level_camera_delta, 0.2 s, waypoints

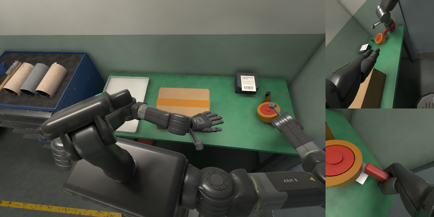R 524 912 385, 0 100 0, 97 0 26, 0, tips 15 51 119, 21 54 125, 5 45 121, -13 49 122, -26 49 108. L 96 771 339, 4 100 2, -87 5 -49, 29, tips 55 -104 74, 26 -143 97, 4 -153 102, -18 -145 98, -40 -123 85. Base. Camera 945, -10 84 53, 99 12 0

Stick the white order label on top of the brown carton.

R500499500500500500500t501505498i500494498m499499500r500500500l500500500 L500500500i500500500r500500500l500500499 B500500500
